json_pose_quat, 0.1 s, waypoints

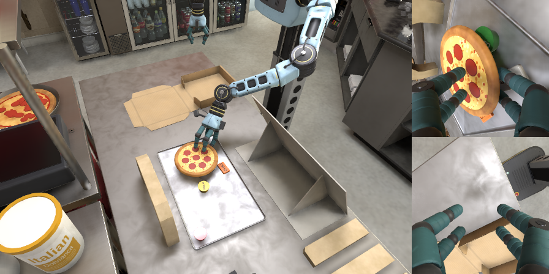R 382 -216 162, 0 0 -100, -87 50 0, 46, tips 19 -31 131, 19 31 131, -19 31 131, -19 -31 131. L 644 383 47, 59 38 -71, -59 -39 -70, 40, tips 19 28 131, 19 -28 131, -19 -28 131, -19 29 131. Base. Camera 927 972 811, -30 -61 -73, -90 44 0
{"right": {"position": [0.382, -0.216, 0.162], "rotation": [0.002, -0.502, 0.865, -0.001], "gripper": 0.046, "thumb": [0.019, -0.031, 0.131], "index": [0.019, 0.031, 0.131], "middle": [-0.019, 0.031, 0.131], "ring": [-0.019, -0.031, 0.131]}, "left": {"position": [0.644, 0.383, 0.047], "rotation": [0.334, -0.813, 0.441, -0.183], "gripper": 0.040, "thumb": [0.019, 0.028, 0.131], "index": [0.019, -0.028, 0.131], "middle": [-0.019, -0.028, 0.131], "ring": [-0.019, 0.029, 0.131]}, "base": [0.000, 0.000, 0.000]}

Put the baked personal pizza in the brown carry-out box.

{"right": {"position": [0.383, -0.216, 0.162], "rotation": [0.001, -0.504, 0.864, 0.002], "index": [0.019, 0.030, 0.131], "ring": [-0.019, -0.030, 0.131]}, "left": {"position": [0.643, 0.382, 0.047], "rotation": [0.335, -0.812, 0.441, -0.183], "gripper": 0.031, "thumb": [0.019, 0.023, 0.131], "index": [0.019, -0.023, 0.131], "middle": [-0.019, -0.024, 0.131], "ring": [-0.019, 0.028, 0.132]}}
